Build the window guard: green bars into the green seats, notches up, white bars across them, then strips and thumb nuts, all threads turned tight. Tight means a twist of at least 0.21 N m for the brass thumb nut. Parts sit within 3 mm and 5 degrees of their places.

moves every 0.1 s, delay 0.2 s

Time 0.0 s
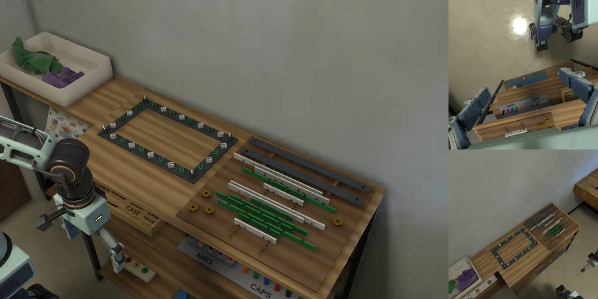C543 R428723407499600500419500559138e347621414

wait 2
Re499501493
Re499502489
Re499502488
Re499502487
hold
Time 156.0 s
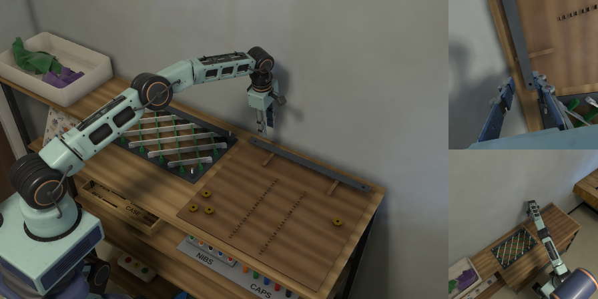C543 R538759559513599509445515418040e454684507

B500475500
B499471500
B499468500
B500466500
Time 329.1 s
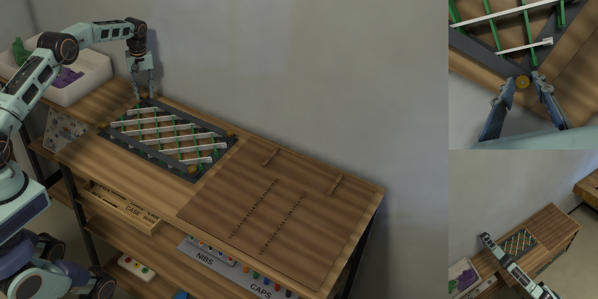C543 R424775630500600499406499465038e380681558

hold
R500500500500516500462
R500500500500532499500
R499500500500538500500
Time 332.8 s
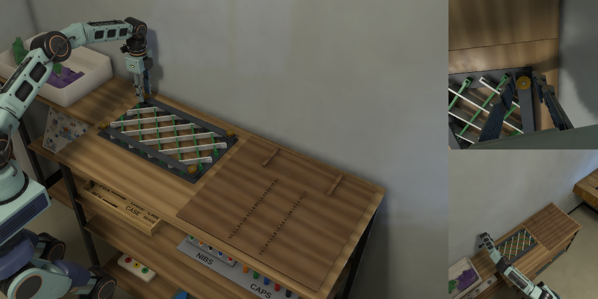C543 R424774630500600500542500591040e372684562

R500474500
R498467495
R494464487
R491463482
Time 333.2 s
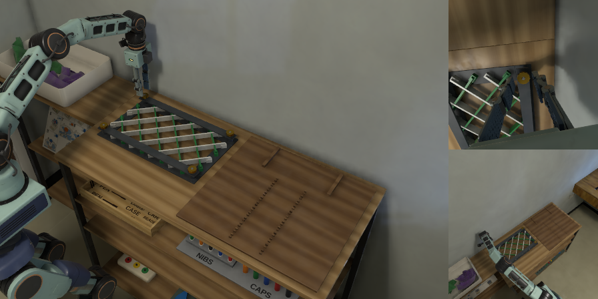C543 R423765630500600500542500591040e371678561

R490464480
R492464484
R495465491
R499472497
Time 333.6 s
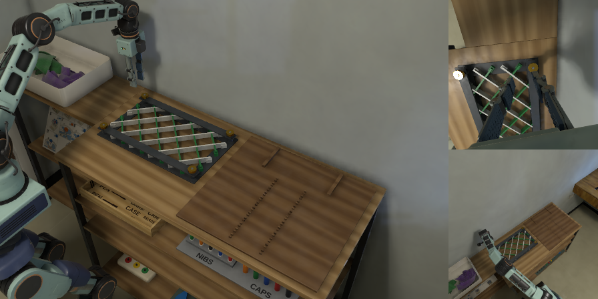C543 R419749622500600500542500591040e365663554

R500482500
R500491501
R500497500500500500500
hold
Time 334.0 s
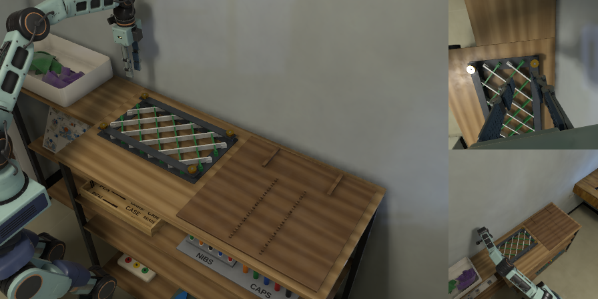C543 R419740622500600500542500591040e365660553

hold
hold
hold
hold
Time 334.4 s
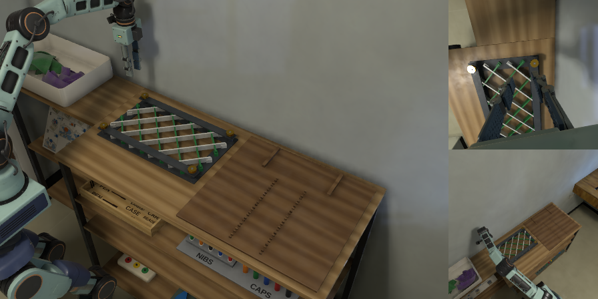C543 R419740621500600500542500591040e365660553

hold
hold
hold
hold
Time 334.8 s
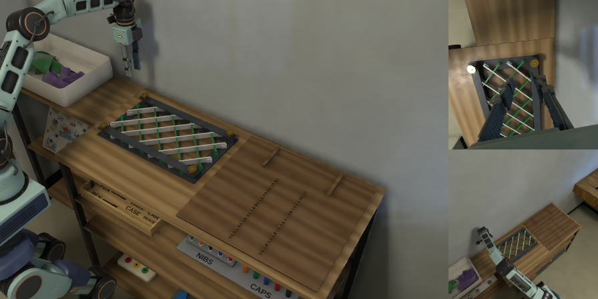C543 R419740621500600500542500591040e365660553

hold
hold
hold
hold
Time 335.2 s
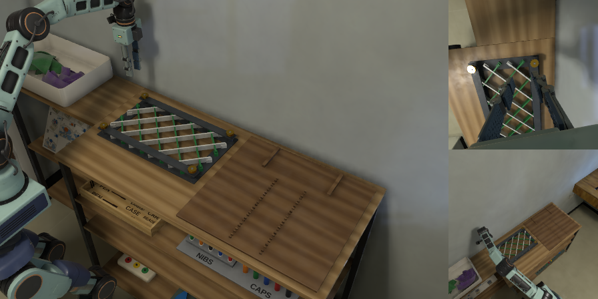C543 R419740621500600500542500591040e365660553

done
